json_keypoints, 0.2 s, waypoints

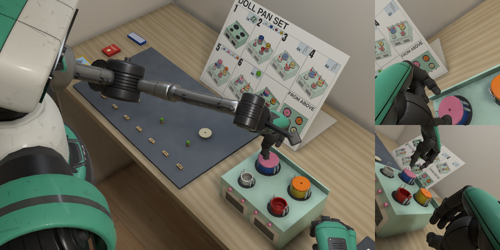R 538 -172 136, 21 46 -86, 36 79 50, 12, tips 15 33 124, 21 60 125, 4 61 125, -12 61 122, -28 63 109. L 562 82 148, 1 0 -100, -87 -49 -1, 22, tips 16 -21 124, 15 -72 125, 7 -44 72, -10 -40 65, -21 -39 59. Base. Camera 99 -584 1029, 24 66 -71, 94 -34 0
{"right": {"points": [513.1, -226.5, 240.1, 532.2, -184.2, 128.2, 543.7, -158.8, 144.4], "thumb": [14.8, 33.1, 124.2], "index": [21.0, 59.9, 125.4], "middle": [4.0, 60.7, 125.3], "ring": [-12.5, 61.3, 121.8], "little": [-27.6, 62.7, 109.4]}, "left": {"points": [560.4, 81.9, 268.0, 543.4, 72.0, 147.7, 580.1, 92.7, 148.2], "thumb": [15.5, -20.7, 124.3], "index": [15.4, -71.9, 125.1], "middle": [6.6, -43.7, 72.5], "ring": [-9.7, -40.2, 64.8], "little": [-21.5, -39.3, 58.5]}, "base": [0.0, 0.0, 0.000]}

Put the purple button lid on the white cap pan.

{"right": {"points": [512.9, -226.4, 240.3, 532.1, -184.2, 128.4, 543.5, -158.8, 144.6], "thumb": [14.6, 32.8, 123.8], "index": [21.0, 59.8, 125.0], "middle": [4.0, 60.8, 125.3], "ring": [-12.5, 61.2, 121.9], "little": [-27.6, 63.2, 109.4]}, "left": {"points": [541.0, 134.6, 265.5, 521.0, 123.2, 145.5, 561.4, 145.5, 145.6], "thumb": [15.1, -18.4, 124.7], "index": [15.0, -75.6, 125.0], "middle": [6.1, -43.7, 74.2], "ring": [-9.7, -40.2, 66.5], "little": [-20.9, -39.3, 59.8]}}
